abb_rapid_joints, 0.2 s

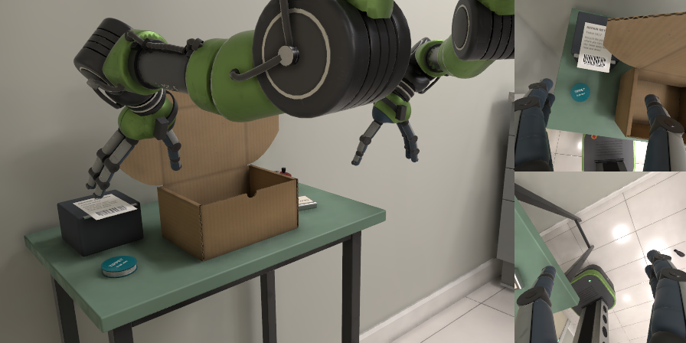R joints 49 4 80 42 -93 67, 406 -467 74, 13 -3 -99, -49 -87 -4, 126, tips 0 -75 146, 12 74 147, -12 74 147. L joints -1 -5 100 45 -74 72, 529 126 156, 47 -7 -88, -9 -100 3, 126, tips 0 75 145, 12 -74 147, -12 -74 147. Torso joints 776. Base. Camera -166 586 387, 66 -70 -28, -74 -67 -4
T_ROB_R: MoveAbsJ [49.0,3.7,80.3,41.9,-93.3,66.7], vmax, fine, tool0;
T_ROB_R: g_MoveTo 126.1;
T_ROB_R: Set_thumb [0.0,-74.9,145.6];
T_ROB_R: Set_index [11.5,73.6,146.7];
T_ROB_R: Set_middle [-11.5,73.6,146.7];
T_ROB_L: MoveAbsJ [-1.5,-5.2,99.9,45.2,-74.2,71.6], vmax, fine, tool0;
T_ROB_L: g_MoveTo 126.1;
T_ROB_L: Set_thumb [0.0,75.2,145.4];
T_ROB_L: Set_index [11.5,-74.1,146.5];
T_ROB_L: Set_middle [-11.5,-74.1,146.5];
Set_torso [776.1];
Set_base [0.0,0.0,0.0];

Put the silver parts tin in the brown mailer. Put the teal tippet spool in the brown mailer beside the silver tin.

T_ROB_R: MoveAbsJ [48.3,3.5,80.0,42.1,-94.5,63.2], vmax, fine, tool0;
T_ROB_R: Set_thumb [0.0,-71.9,145.6];
T_ROB_R: Set_index [11.5,70.6,146.7];
T_ROB_R: Set_middle [-11.5,70.6,146.7];
T_ROB_L: MoveAbsJ [-0.3,-6.0,97.6,46.2,-72.0,65.8], vmax, fine, tool0;
T_ROB_L: Set_thumb [0.0,72.2,145.4];
T_ROB_L: Set_index [11.5,-70.1,146.5];
T_ROB_L: Set_middle [-11.5,-70.1,146.5];
Set_base [-0.1,0.0,0.0];
